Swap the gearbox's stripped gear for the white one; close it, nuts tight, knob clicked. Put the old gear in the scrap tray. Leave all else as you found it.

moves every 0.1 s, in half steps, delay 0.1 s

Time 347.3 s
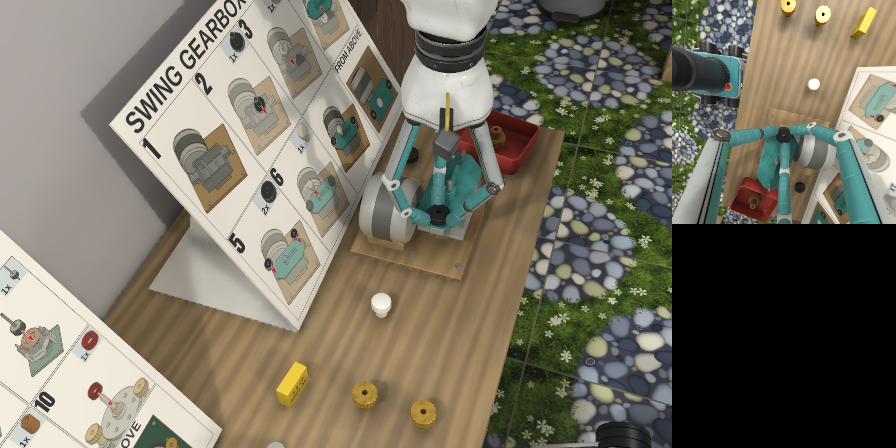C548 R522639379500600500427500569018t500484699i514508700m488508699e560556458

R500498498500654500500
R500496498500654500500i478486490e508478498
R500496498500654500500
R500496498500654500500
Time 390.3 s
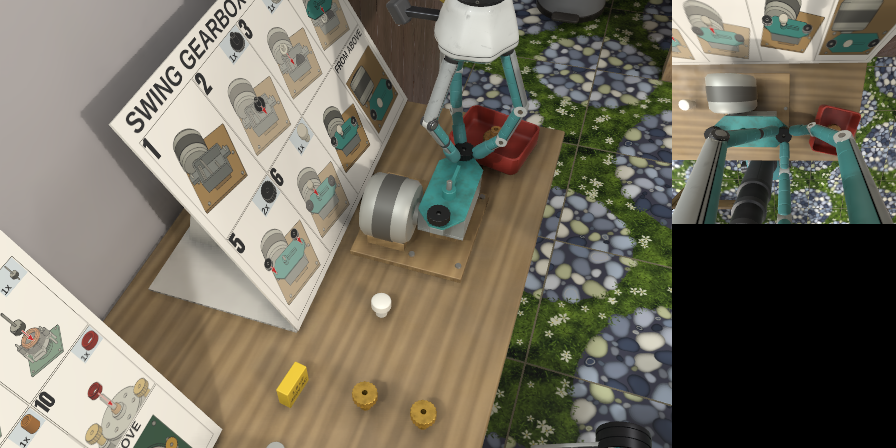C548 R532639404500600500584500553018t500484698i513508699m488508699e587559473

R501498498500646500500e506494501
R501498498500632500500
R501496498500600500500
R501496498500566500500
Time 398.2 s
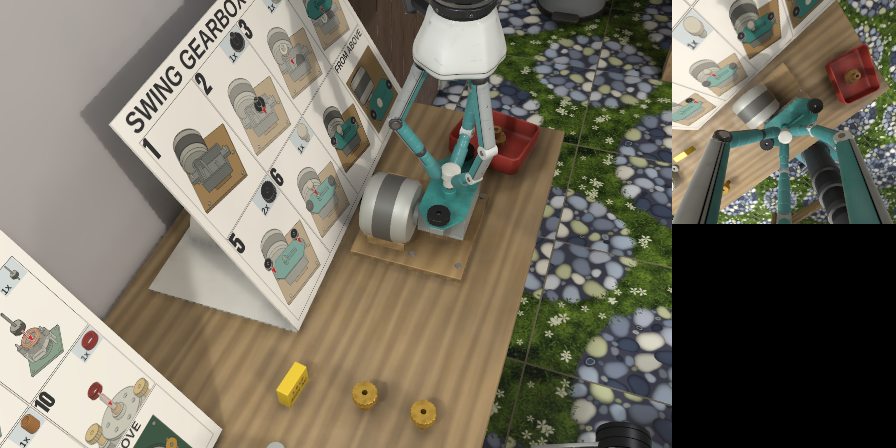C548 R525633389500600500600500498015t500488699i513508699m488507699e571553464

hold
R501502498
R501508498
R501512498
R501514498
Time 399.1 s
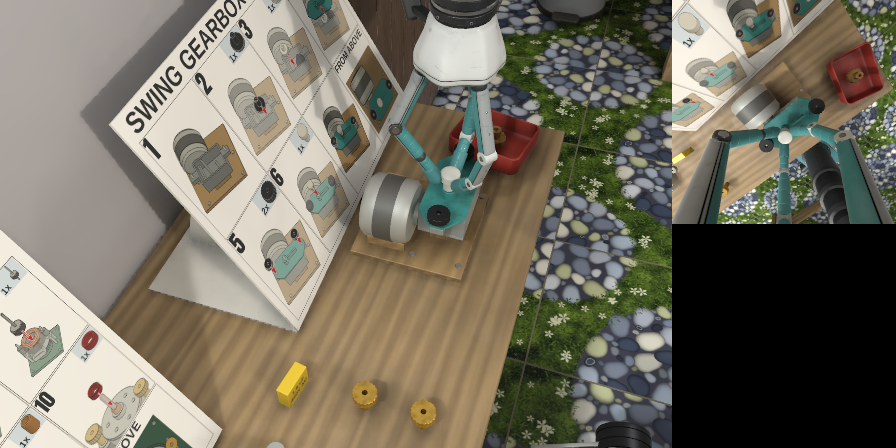C548 R525634388500600500600500498015t500488698i513508698m488507699e570554464

R501520498t500519493i475485490m524485489
R501518498
R501510498
R501502498
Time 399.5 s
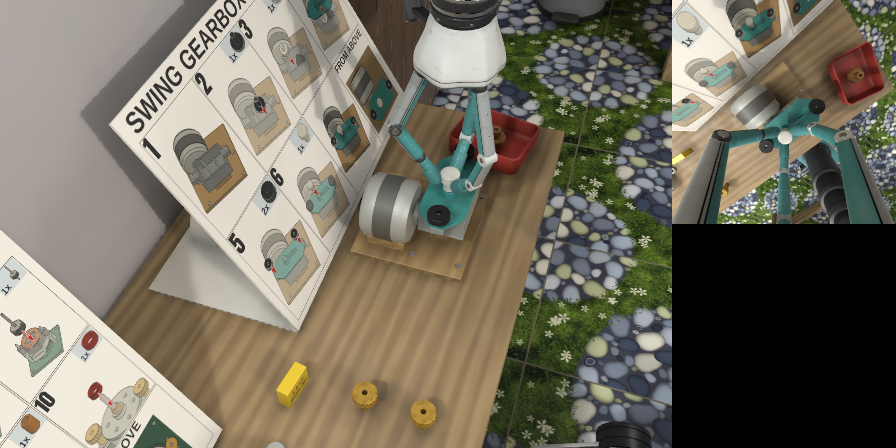C548 R525635388500600500600500498015t500487698i513508698m488507698e570554464

R501498498
R501494498
hold
hold
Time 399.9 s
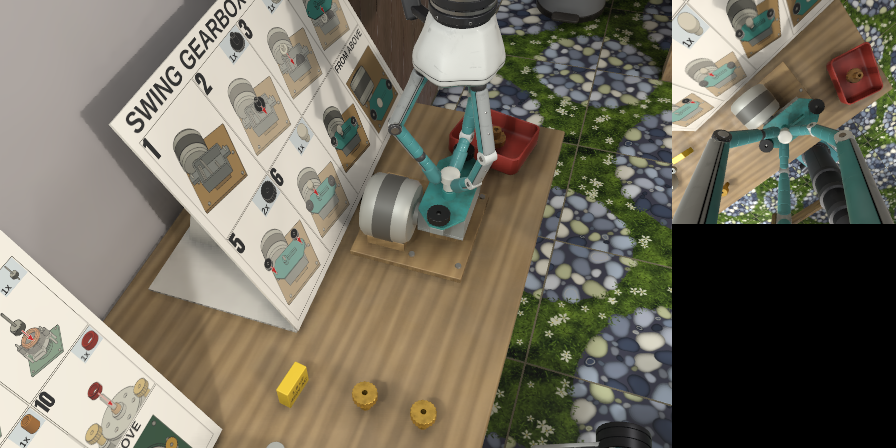C548 R525634389500600500600500498015t500487698i513508699m488507699e570554464

hold
R501496498500498500500t500510497i487492495m513492495
R501492498500496500500t500501500i499500500m501500500
R501476498t500499500i501500500m499500500
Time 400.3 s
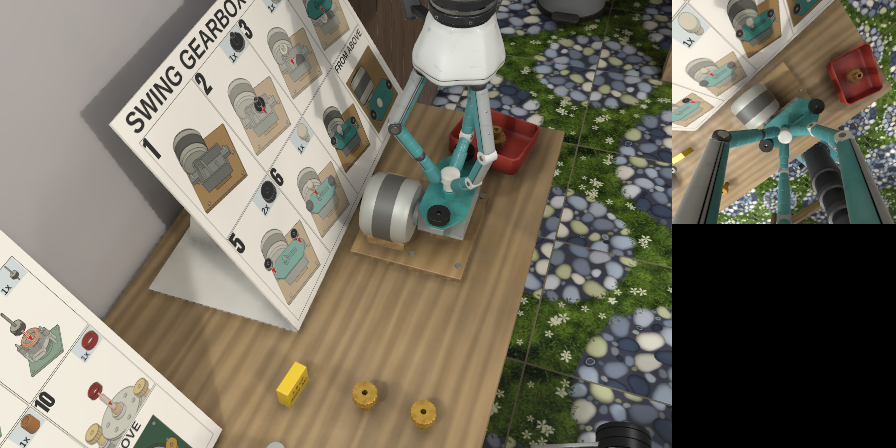C548 R525634389500600500600500498016t500487699i514508699m488507699e570554464

R504458499497498503500t500499500i501501500m499501500
R508446506486500510500t500498499i502501499m499501499e559500531
R514448515475502516500t500495500i504502500m496502500e597520555
R518454523466502522500t500489500i509505500m491505500e627540567
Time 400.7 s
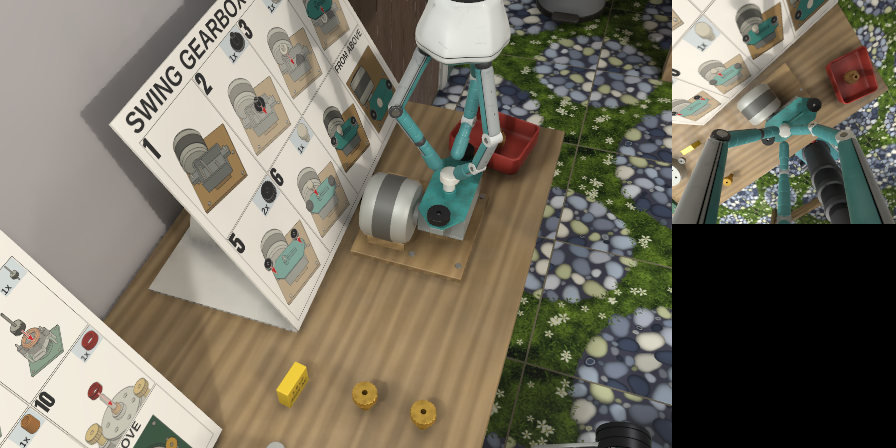C548 R525628389497600496600502499020t500485698i516509699m486508699e573553465

R518456524461502526500t500484501i512507501m487507501e643556567
R518458524459500526500t500482501i515509501m485509501e650564559
R518458524459500526500t500482500i516509500m484509500
R518460524459500526500t500482500i516509500m484509500
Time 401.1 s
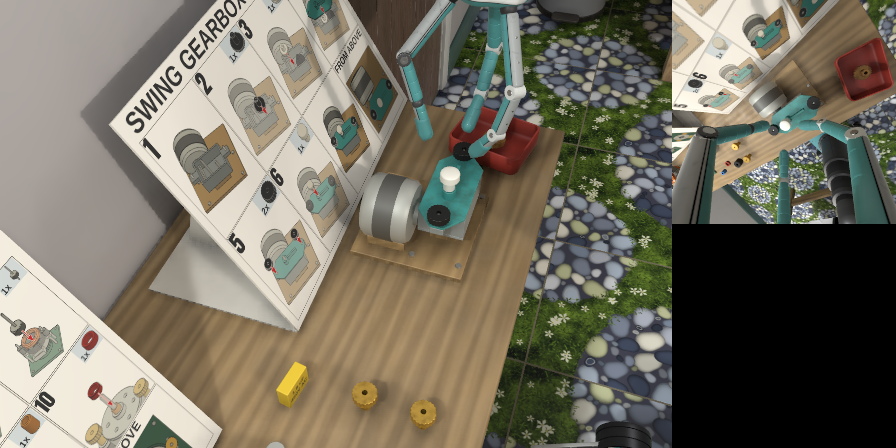C548 R527621392483595474599516496056t500465699i530518700m471517700e594560476

R518460524457502527500t500482500i516509500m484509500
R518462524457502527500t500487500m488507500
R518462524457502527500t500493500
R518464524459500526500
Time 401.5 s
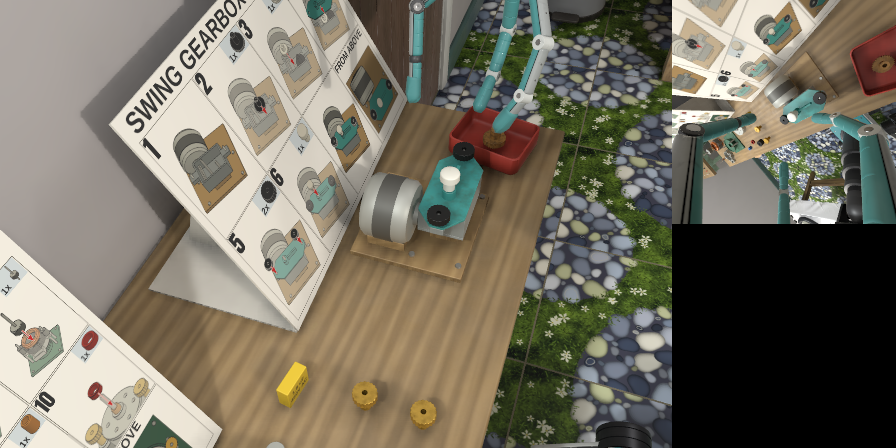C548 R529614395470583453595529490097t500445699i548528700m453527700e618571480

R518466523459500526500
R517468521460500524500
R514472517466500522500
R509478512477500516500
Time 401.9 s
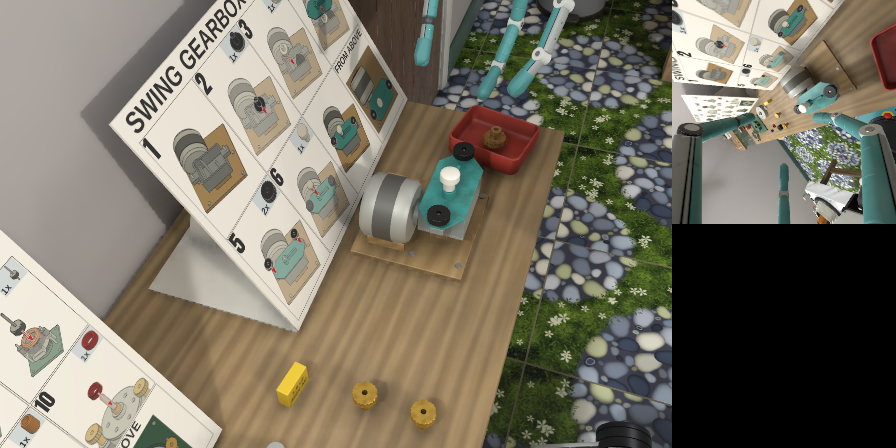C548 R531607398459565436590540482099t500444699i548528700m451528700e639579478

hold
R502494500495500503500
hold
hold
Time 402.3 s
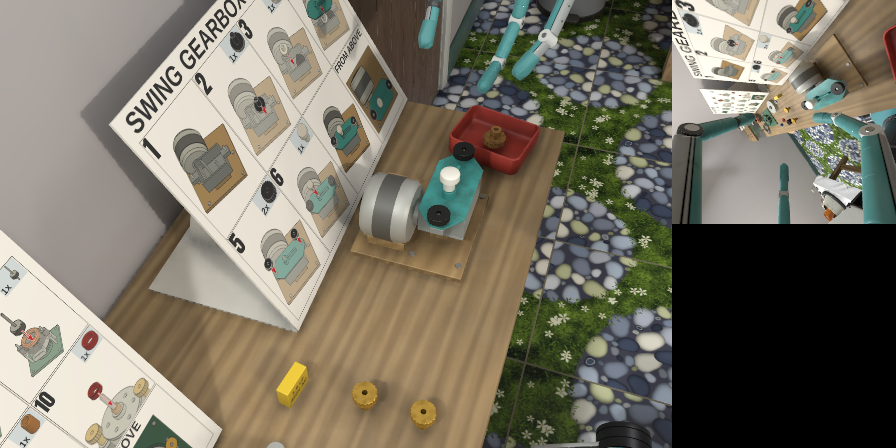C548 R532605399456558431588543479099t500444699i548528700m451528700e646582476

hold
hold
hold
hold
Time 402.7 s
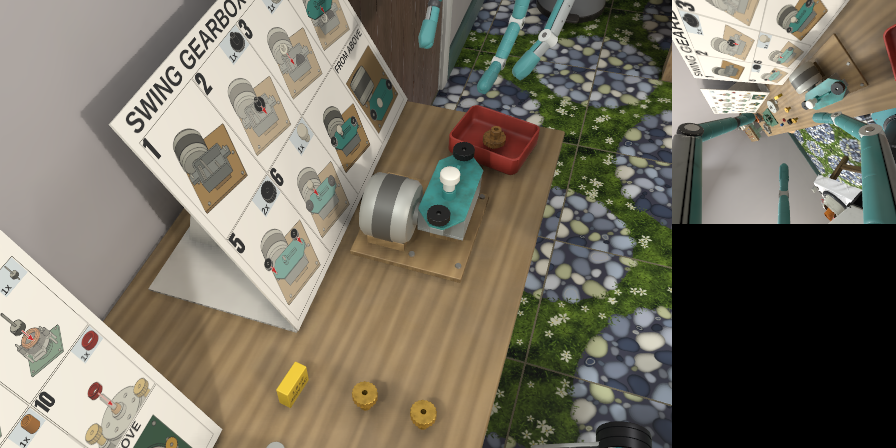C548 R532605399456557431588543479099t500444699i548528700m451528700e647582476

hold
hold
hold
hold
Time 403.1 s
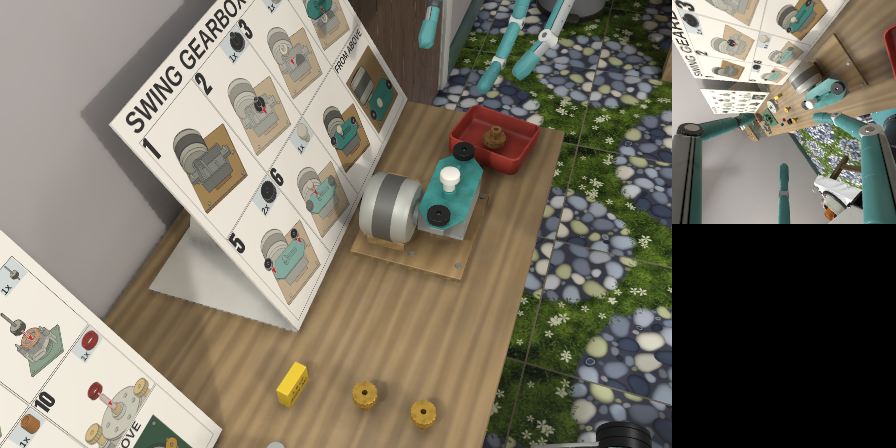C548 R532605399456557431588543479099t500444699i548528700m451528700e647582476

done
